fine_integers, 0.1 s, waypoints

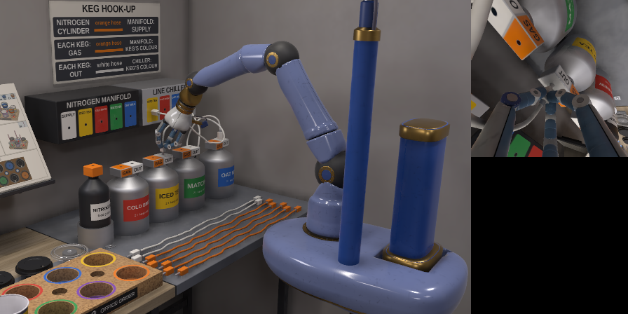R 685 -15 248, 50 2 -86, -37 91 -19, 6, tips 0 -14 147, 3 2 142, -12 9 147. Base. Camera -568 1346 702, 56 -79 -26, -81 -58 2
68458,-1513,24752,-5713,25547,-1233,555,0,-1440,14686,262,164,14239,-1157,929,14716,0,0,0

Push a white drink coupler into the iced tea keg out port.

68453,-1506,24420,-5738,25667,-1200,0,0,360,13686,-938,-536,13339,1043,-571,13216,30,-29,-4
